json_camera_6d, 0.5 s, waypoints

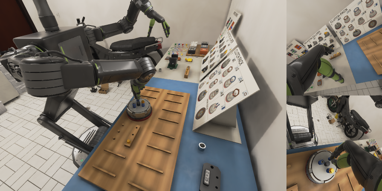R -31 6 665, 7 80 59, -38 -52 76, 0, tips 12 39 123, 22 44 122, 4 60 126, -10 43 56, -22 42 51. L 91 -373 799, 6 80 60, -97 -9 23, 96, tips 15 12 123, 21 -106 124, 4 -106 125, -13 -107 122, -28 -104 102. Base. Camera 505, -7 -80 -60
{"right": {"position": [-0.031, 0.006, 0.665], "rotation": [-0.921, 0.282, -0.269, -0.382, -0.525, 0.760], "gripper": 0.000, "thumb": [0.012, 0.039, 0.123], "index": [0.022, 0.044, 0.122], "middle": [0.004, 0.060, 0.126], "ring": [-0.010, 0.043, 0.056], "little": [-0.022, 0.042, 0.051]}, "left": {"position": [0.091, -0.373, 0.799], "rotation": [-0.238, 0.596, -0.767, -0.969, -0.093, 0.229], "gripper": 0.096, "thumb": [0.015, 0.012, 0.123], "index": [0.021, -0.106, 0.124], "middle": [0.004, -0.106, 0.125], "ring": [-0.013, -0.107, 0.122], "little": [-0.028, -0.104, 0.102]}, "base": [0.000, 0.000, 0.000]}

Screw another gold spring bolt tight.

{"right": {"position": [-0.031, 0.008, 0.667], "rotation": [-0.962, -0.092, 0.256, 0.259, -0.595, 0.761], "gripper": 0.000, "thumb": [0.017, 0.058, 0.116], "index": [0.021, 0.043, 0.122], "middle": [0.006, 0.048, 0.121], "ring": [-0.010, 0.043, 0.056], "little": [-0.021, 0.041, 0.051]}, "left": {"position": [0.091, -0.374, 0.800], "rotation": [-0.238, 0.597, -0.766, -0.969, -0.089, 0.232], "gripper": 0.096, "thumb": [0.015, 0.012, 0.123], "index": [0.021, -0.106, 0.124], "middle": [0.004, -0.106, 0.125], "ring": [-0.013, -0.107, 0.122], "little": [-0.028, -0.104, 0.102]}, "base": [0.000, 0.000, 0.000]}
